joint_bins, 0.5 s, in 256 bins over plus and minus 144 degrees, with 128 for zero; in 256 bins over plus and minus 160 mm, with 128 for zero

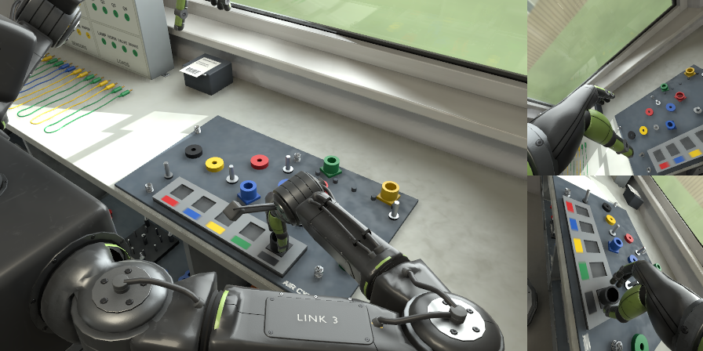R joints 85 61 -96 127 65 -50 27, 407 -143 57, 1 -1 -100, 69 73 0, 43, tips 15 17 125, 24 74 126, 6 76 126, -10 43 57, -22 42 51. L joints 111 20 -56 84 70 -115 55, 490 84 425, 0 0 -100, -100 0 0, 96, tips 15 12 123, 21 -106 124, 4 -106 125, -13 -107 122, -28 -104 102. Torso joints 401. Base. Camera -62 -485 709, 59 48 -65, 61 -79 -2

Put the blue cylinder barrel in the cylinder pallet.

131 114 131 123 122 118 148 137 128 130 128 128 128 128 128 127 128 128 128 131 128 128 132 128 128 128 128 128 128 128 255 128 128 128 128 128 128 128 128 128 128 128 128 128 128 128 127 128 128 128
